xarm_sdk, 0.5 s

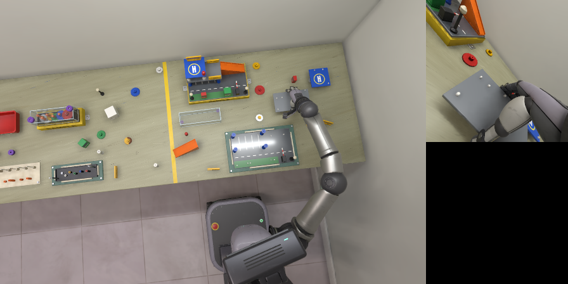R 659 -271 49, 0 0 -100, 100 1 0, 81, tips 13 -14 102, 18 92 103, 3 82 105, -11 86 102. Base. Camera 303 125 1319, 16 -2 -99, -12 -99 0
arm.set_servo_cartesian([658.8, -271.1, 49.5, 180.0, -0.1, 90.5])
arm.set_gripper_position(850)
arm.move_thumb(12.6, -13.7, 101.7)
arm.move_index(17.9, 92.4, 102.9)
arm.move_middle(3.5, 82.0, 104.9)
arm.move_ring(-10.7, 85.6, 101.9)
base.move(0.0, 0.0, 0.0)

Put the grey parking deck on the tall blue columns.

arm.set_servo_cartesian([604.0, -198.8, 91.3, 180.0, -0.1, 90.5])
arm.set_gripper_position(773)
arm.move_thumb(11.8, -9.5, 102.8)
arm.move_index(17.8, 87.4, 104.8)
arm.move_middle(3.5, 79.9, 105.1)
arm.move_ring(-10.7, 84.4, 102.1)
